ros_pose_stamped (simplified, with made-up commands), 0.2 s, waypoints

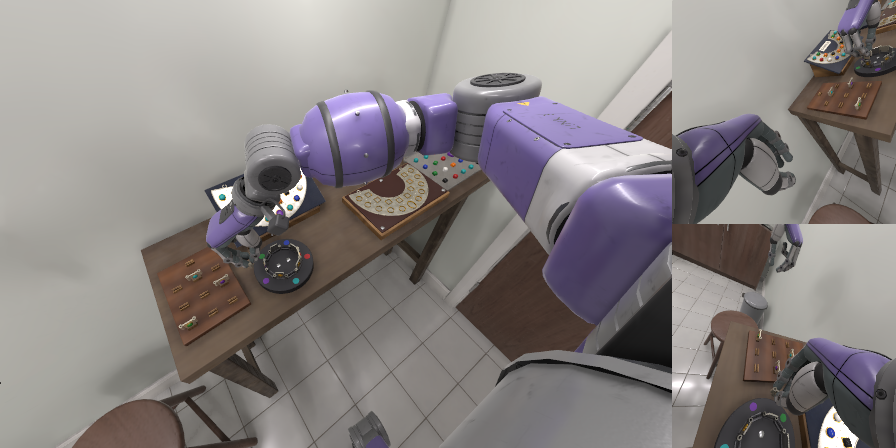R 448 -45 88, -4 -10 -99, 43 90 -11, 0, tips 15 39 123, 24 53 125, 6 53 125, -10 42 56. L 420 316 127, 0 0 -100, -90 44 0, 15, tips 15 -32 124, 23 -62 125, 6 -62 125, -10 -40 66. Base. Head -34 52. Camera 149 -42 508, 51 -34 -79, -56 -83 0
right_pose: {position: {x: 0.4477, y: -0.0448, z: 0.0876}, orientation: {x: -0.220, y: -0.974, z: 0.053, w: 0.010}}
right_gripper: {position: 0.0000}
right_thumb: {thumb_x: 0.0150, thumb_y: 0.0391, thumb_z: 0.1234}
right_index: {index_x: 0.0238, index_y: 0.0530, index_z: 0.1248}
right_middle: {middle_x: 0.0060, middle_y: 0.0535, middle_z: 0.1247}
right_ring: {ring_x: -0.0103, ring_y: 0.0425, ring_z: 0.0562}
left_pose: {position: {x: 0.4201, y: 0.3158, z: 0.1266}, orientation: {x: -0.531, y: 0.848, z: 0.001, w: 0.001}}
left_gripper: {position: 0.0145}
left_thumb: {thumb_x: 0.0149, thumb_y: -0.0324, thumb_z: 0.1243}
left_index: {index_x: 0.0235, index_y: -0.0618, index_z: 0.1254}
left_middle: {middle_x: 0.0061, middle_y: -0.0620, middle_z: 0.1254}
left_ring: {ring_x: -0.0100, ring_y: -0.0402, ring_z: 0.0657}
base: {forward: 0.0000, left: 0.0000, turn_left: 0.000}
head: {pan: -0.590, tilt: 0.903}

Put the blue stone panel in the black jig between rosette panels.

right_pose: {position: {x: 0.4533, y: -0.0610, z: 0.0874}, orientation: {x: -0.031, y: -0.998, z: 0.056, w: 0.001}}
right_thumb: {thumb_x: 0.0166, thumb_y: 0.0507, thumb_z: 0.1190}
right_index: {index_x: 0.0224, index_y: 0.0478, index_z: 0.1229}
right_middle: {middle_x: 0.0062, middle_y: 0.0481, middle_z: 0.1220}
right_ring: {ring_x: -0.0108, ring_y: 0.0428, ring_z: 0.0558}
left_pose: {position: {x: 0.4202, y: 0.3159, z: 0.1269}, orientation: {x: -0.531, y: 0.848, z: 0.000, w: 0.001}}
left_gripper: {position: 0.0149}
left_thumb: {thumb_x: 0.0150, thumb_y: -0.0320, thumb_z: 0.1244}
left_index: {index_x: 0.0238, index_y: -0.0619, index_z: 0.1252}
left_middle: {middle_x: 0.0061, middle_y: -0.0622, middle_z: 0.1255}
left_ring: {ring_x: -0.0100, ring_y: -0.0402, ring_z: 0.0658}
